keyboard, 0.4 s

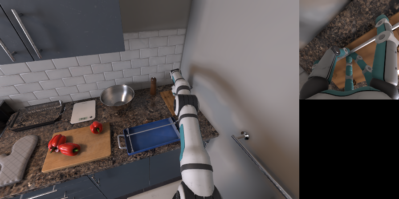R 256 728 849, 28 96 9, -92 29 -27, 5, tips 0 -11 146, 94 -31 143, 6 8 147, -6 8 147, -96 -31 142. Base. Head -16 41. Camera 1678, 0 66 75, 100 0 0

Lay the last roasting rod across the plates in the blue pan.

> a13 r42 s25 e6 j2 x5 index -4 2 1 ring 0 -2 0 little 1 1 0
